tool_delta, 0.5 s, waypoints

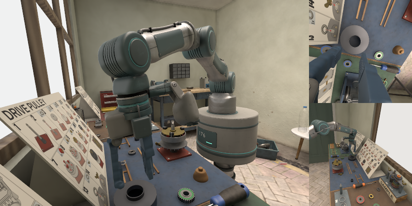R -29 203 303, 10 99 4, 93 -11 36, 50. Base. Camera 300, -1 16 99, 100 5 0

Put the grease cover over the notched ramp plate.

R529494554 B500500500
